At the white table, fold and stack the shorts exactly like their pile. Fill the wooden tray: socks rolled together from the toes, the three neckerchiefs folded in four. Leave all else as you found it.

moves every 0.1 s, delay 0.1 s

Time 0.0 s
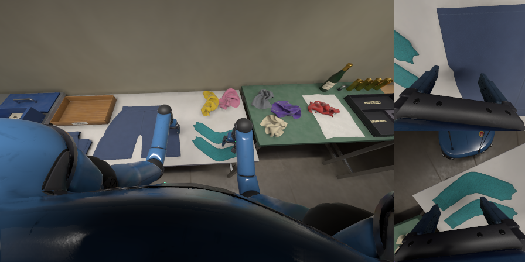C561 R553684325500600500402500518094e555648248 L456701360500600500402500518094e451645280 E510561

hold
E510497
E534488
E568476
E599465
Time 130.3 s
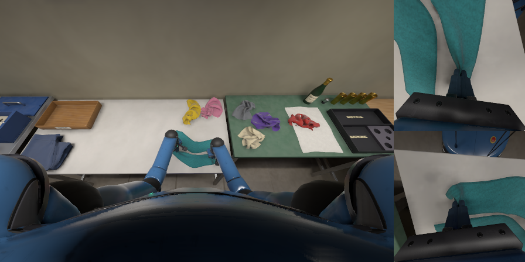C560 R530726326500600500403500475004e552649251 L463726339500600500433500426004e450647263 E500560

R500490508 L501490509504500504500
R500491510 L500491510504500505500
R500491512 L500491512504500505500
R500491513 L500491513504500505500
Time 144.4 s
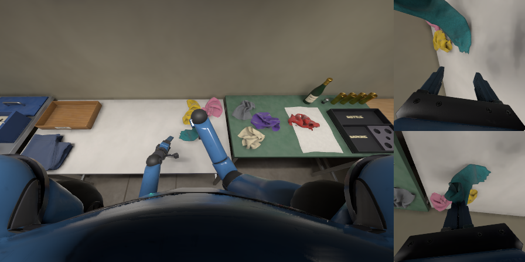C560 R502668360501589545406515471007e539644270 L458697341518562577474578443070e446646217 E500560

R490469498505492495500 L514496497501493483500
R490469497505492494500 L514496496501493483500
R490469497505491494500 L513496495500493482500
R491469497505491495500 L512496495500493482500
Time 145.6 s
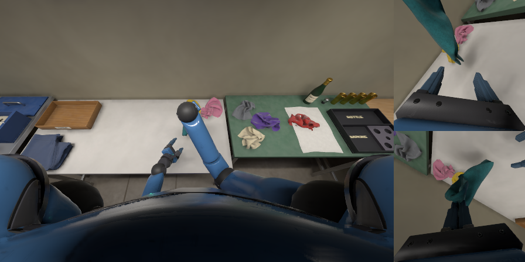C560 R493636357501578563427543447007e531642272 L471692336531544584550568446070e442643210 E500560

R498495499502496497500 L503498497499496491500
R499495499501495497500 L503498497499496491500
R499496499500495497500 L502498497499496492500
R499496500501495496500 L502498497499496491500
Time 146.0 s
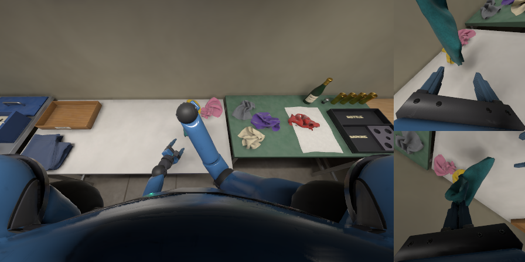C560 R492634356500576565432547444007e531641272 L472692335532541585562559448070e441643209 E500560

R498494500501494495500 L504498498498496487500
R497493499501492494500 L507498498496496484500
R497492498501491494500 L507498498495495483500
R498493498501491494500 L507498497495495482503
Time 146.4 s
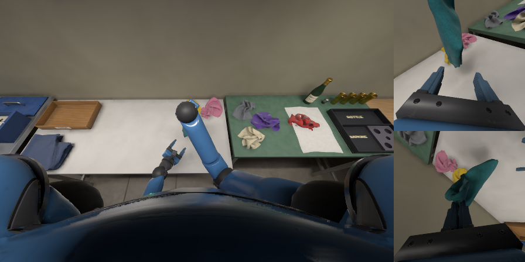C560 R491632356499576566441552439007e530641272 L474691334534538586574546450070e440643209 E500560

R498493499502491493500 L506498497495495482500
R498493499502491493500 L506497498495495482500
R498493498501491494500 L506497498495496482500
R498494498501491494500 L505498498495496483500
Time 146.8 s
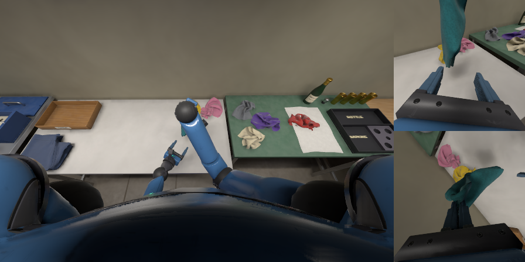C560 R490628356497574567457560432007e529641273 L477690333538535586588516455073e439642208 E500560

R498494499501492494500 L504498498494495483500
R498494499501492493500 L505498498494495482500
R498493499502491493500 L505497499494495483500
R498494499502491494500 L504497499494495483503
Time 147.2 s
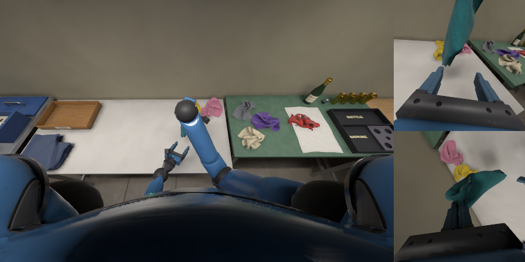C560 R489626355496573568472564429007e528640273 L479689332541532586591488461073e439642208 E500560

R498494499501491494500 L503497499494495482500
R498494499501491493500 L503498498494495483500
R498494499502491493500 L503498498494495483500
R498495498502491494500 L502498499494495483500
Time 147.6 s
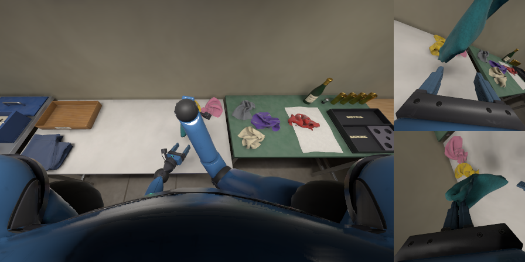C560 R488623355494573569489568427007e527640274 L480688331542529586587461471075e438642208 E500560

R499495498501491494500 L502498499494496483500
R499495499501491493500 L502498499494496483500
R499496499501491494500 L502498499493495483500
R499496499501491494500 L502499498493495483500
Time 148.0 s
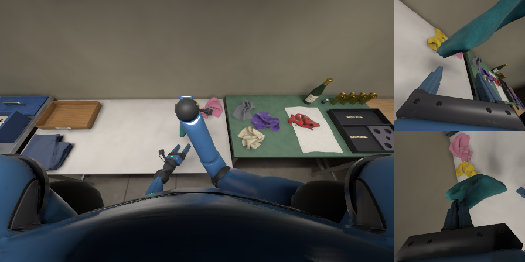C560 R488621354491572569506570428007e527640274 L481687331543526586575437482076e438642208 E500560

R499496499501492493500 L502499498493495483503
R498496499502492493500 L501499499493495483500
R498496499502491494500 L500499499493495483500
R499496499501491494500 L500499499493495483500
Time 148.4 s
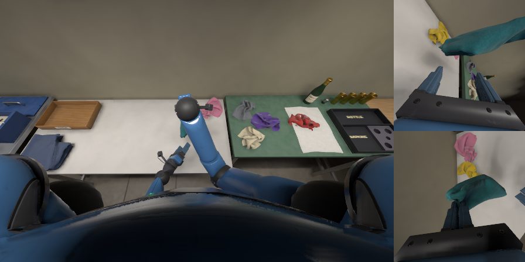C560 R487620354489571569522570432007e527639275 L482687330543524587557418495076e437642208 E500560

R500497499501491493500 L501500499493495483500
R499497499501491493500 L501500499493495483500
R499497499501491494500 L500500499493495483500
R499497500501491494500 L499500499493495483500
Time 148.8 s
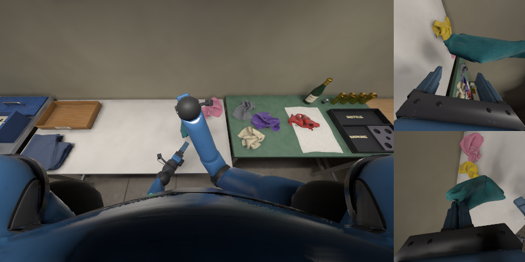C560 R486618353487572569538567437007e527639276 L482687330543523588533406508079e436642208 E500560

R500497500502491494500 L500500499493495483500
R500497499502491494500 L500501498493495483503
R499498499501491493500 L499501498492495483500
R499498500501491493500 L499501499492496484500
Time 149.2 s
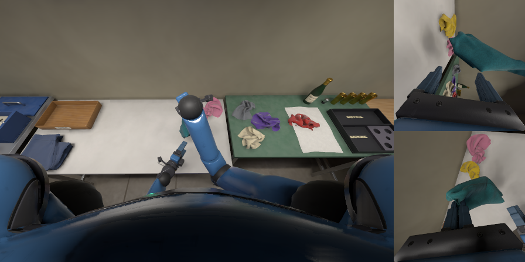C560 R486617353484571568553565445007e527639276 L482687329542521588507402521079e435642208 E500560

R500498500501492494500 L499502499492496484500
R500498499501491494500 L499502499492495483500
R499498499502491493500 L500502498492495483500
R499499499502491493500 L500502498492495484500
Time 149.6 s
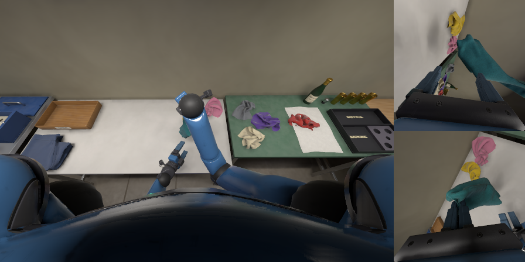C560 R486617353482572567566559454007e527638277 L481688329541522589480407532082e435642208 E500560

R500499499501491494500 L499503498492495484500
R500499500501492494500 L499502498493495485500
R500499500501495496500 L499501499496497490500
L500500500
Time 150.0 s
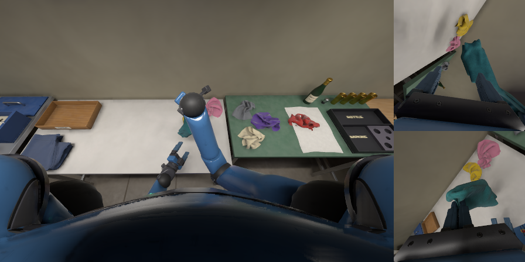C560 R486616353481572566575554463007e527638277 L481689328540523589459418539082e434641208 E500560

R500500500
hold
hold
R500500500500499500500 L500500500499499499503
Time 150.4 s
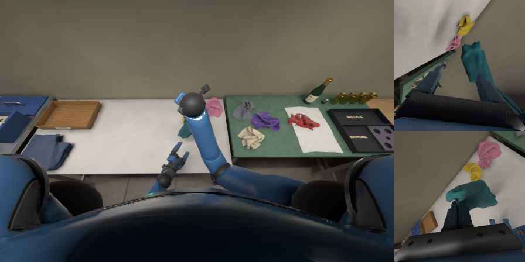C560 R486616353481572566577553464007e527638277 L481689328540522589456419540082e434641208 E500560

R500499500501496497500 L500501499496498493500
R500499500501494495500 L499503498494496487500
R500499500501495497500 L499504498492495484500
R501500500500498499500 L499503498492495484500
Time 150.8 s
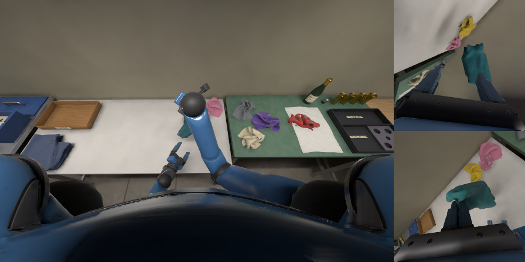C560 R486616353480573566581550469007e527638278 L481690328539523589444429543085e434641208 E500560

L500502499495497491500
L500501499499499497500
hold
hold
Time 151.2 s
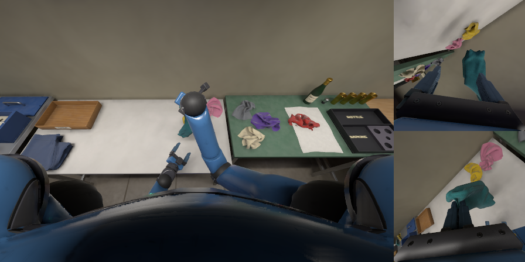C560 R486616353479573565581550470007e527638278 L481691327538523589434439544085e434641208 E500560

hold
hold
hold
hold
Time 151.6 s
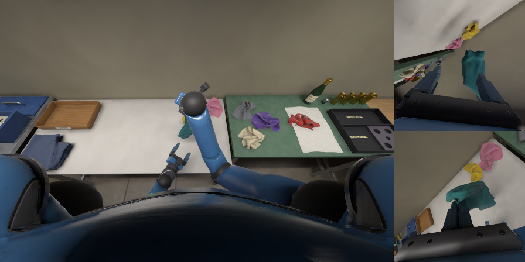C560 R486616353479573565581550470007e527638278 L481691327538523589434439544085e434641208 E500560

hold
hold
hold
hold
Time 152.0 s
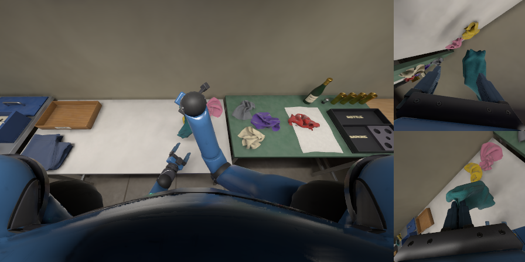C560 R486616353479573565581550470007e527638278 L481691327538523589435439544085e434641208 E500560

hold
hold
hold
hold
hold
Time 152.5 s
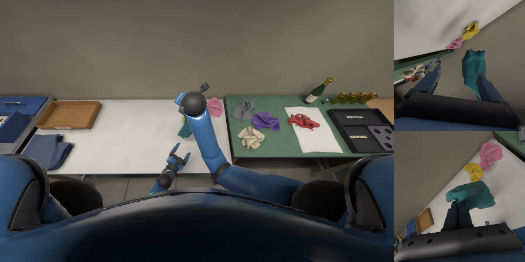C560 R486616353479573565581550470007e527638278 L481691327538523589435439544085e434641208 E500560

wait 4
R501501500501497499500 L501501499
R503503500501494498500 L502503498499501500500
R505504500501493497500 L503503497
R506504501501493497500 L502503497499501501503
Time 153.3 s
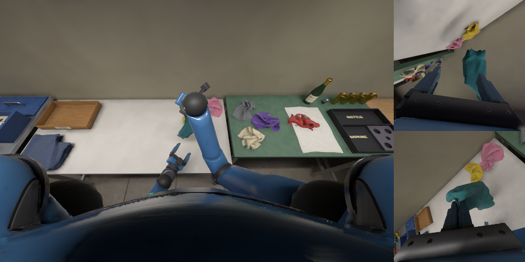C560 R487617353477573565584548475007e529639277 L481692327539524589435439545085e433641208 E500560

R506505501500493497500 L502504497499501501500
R507506501500493497500 L502504497
R507506501501492498500 L502503498499501500500
R507506502501492498500 L502503498
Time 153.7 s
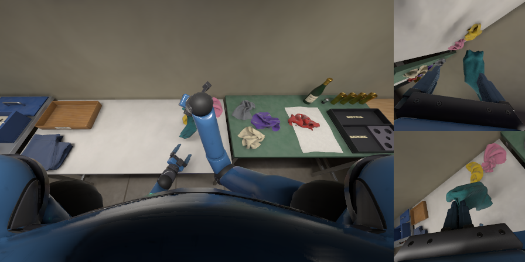C560 R490620354474573563588545485007e533640276 L482693325540525588436439547088e433641208 E500560

R508506502501493497500 L503503497499501501500
R508507501501493497500 L503503497499501501500
R508508501501493498500 L502503497499501500500
R508507502501493498500 L501503497499501500503
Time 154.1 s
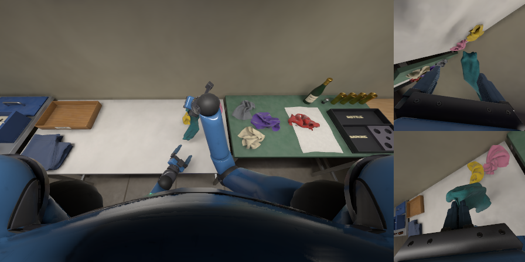C560 R493623354469574560591542496007e536642275 L483695324541527587437439548088e432641208 E500560

R509507502501493497500 L502503497
R508507501500493497500 L502504497499501500500
R508507501500493497500 L502504497
R508507502501493497500 L502504497499501501500
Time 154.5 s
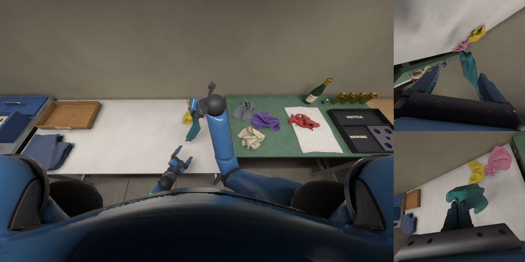C560 R496626355466574557592538506007e540643274 L484697323542528586438440550091e432641208 E500560

R508507502501493497500 L503504498499501501500
R508507501501493498500 L503503498
R507506501501493498500 L502503497499501500500
R506506501501493497500 L502503497
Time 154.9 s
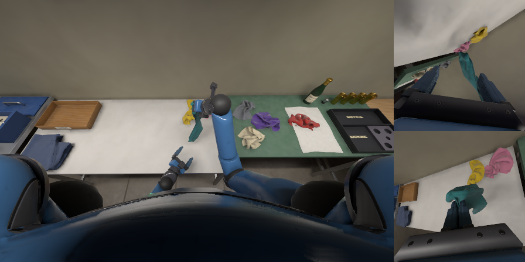C560 R500629356463575555593534516007e543644273 L485698322543530585439440552091e431641208 E500560

R506505501501493497500 L502504497499501501500
R506505501500493497500 L502504497499501501503
R505504501500492497500 L502504497
R504503501501493498500 L502503498499501500500
